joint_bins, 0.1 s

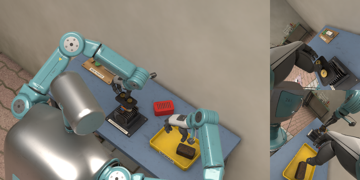R joints 117 66 -90 110 127 -74 -47, 438 -227 183, 0 1 -100, -1 100 1, 53, tips 15 13 125, 21 81 125, 4 80 126. L joints 142 0 -119 93 120 -101 161, 459 74 175, 0 0 -100, -5 -100 0, 27, tips 15 -26 125, 21 -67 125, 4 -67 126. Torso joints 208. Base. Camera -411 -739 1680, 48 41 -78, 66 -75 1

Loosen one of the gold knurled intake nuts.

128 128 128 128 128 128 128 141 128 128 128 128 128 128 128 128 128 130 132 131 138 117 133 116 70 128 128 128 128 128 128 128 128 128 128 128 128 128
